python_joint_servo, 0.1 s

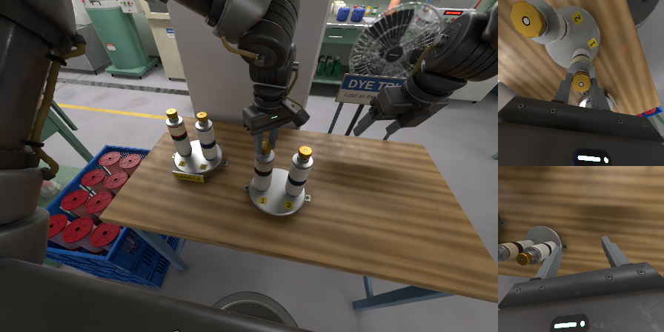R joints 138 31 -125 113 -57 16 -24, 547 -219 272, 33 9 -94, 26 -97 0, 74. L joints 132 0 -127 99 -48 37 -131, 501 41 214, 0 0 -100, -65 76 0, 32. Torso joints 665. Base. Head 11 49. Camera 128 14 558, 65 12 -75, 19 -98 0
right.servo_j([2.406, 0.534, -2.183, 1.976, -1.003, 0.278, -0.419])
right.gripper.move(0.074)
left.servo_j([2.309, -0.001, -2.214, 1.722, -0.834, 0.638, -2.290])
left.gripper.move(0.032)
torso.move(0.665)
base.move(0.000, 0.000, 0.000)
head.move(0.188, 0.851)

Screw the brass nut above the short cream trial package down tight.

right.servo_j([2.408, 0.533, -2.183, 1.978, -1.004, 0.278, -0.417])
left.servo_j([2.311, 0.000, -2.216, 1.726, -0.829, 0.642, -2.313])
left.gripper.move(0.000)
